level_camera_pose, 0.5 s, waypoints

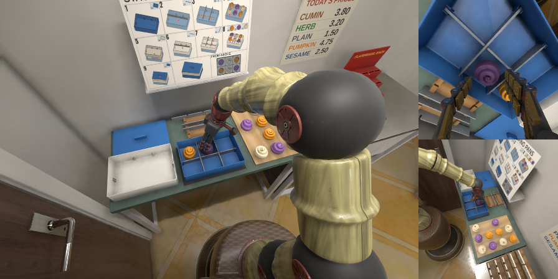R -7 696 468, -23 97 2, -45 -9 -89, 69. Base. Camera 769, 0 82 57, 100 0 0
R498674367477597502455491411069 B500500500

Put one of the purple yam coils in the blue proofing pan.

R498672367
